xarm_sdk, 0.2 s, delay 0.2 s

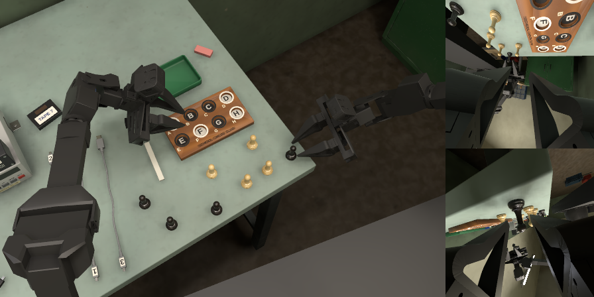R 382 -37 36, 5 89 -46, -100 6 0, 31. L 488 194 139, -22 -76 -61, 95 -32 5, 27. Camera 35 278 939, 40 -16 -90, -36 -93 0
right.set_servo_cartesian([382.5, -36.5, 36.5, -179.6, 62.5, -93.0])
right.set_gripper_position(399)
left.set_servo_cartesian([487.6, 194.2, 139.1, 175.6, 52.0, 68.0])
left.set_gripper_position(348)

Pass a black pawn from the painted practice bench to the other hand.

right.set_servo_cartesian([383.0, -33.6, 33.6, -179.8, 62.5, -93.2])
left.set_servo_cartesian([487.6, 194.2, 139.1, 175.7, 52.1, 68.2])
